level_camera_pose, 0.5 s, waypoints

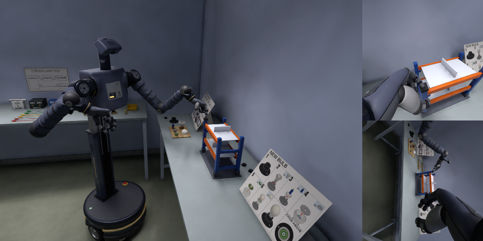R -348 472 996, 49 82 -31, 57 -3 82, 24, tips 15 28 124, 24 67 126, 6 66 126, -10 40 66, -21 39 60. L 164 558 1444, 11 83 -55, -99 2 -17, 19, tips 15 -23 124, 15 -71 126, 6 -43 74, -10 -40 66, -21 -39 60. Base. Camera 855, 1 38 92, 100 -3 0
R413618499549582469557497582024t500500500i500500500m500500500r500500500l500500500 L541639611511583445401502483019t500500500i500500500m500500500r500500500l500500500 B500500500

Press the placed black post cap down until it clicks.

Rm500499500 L541645610511583445401502484018i500501500r500499499
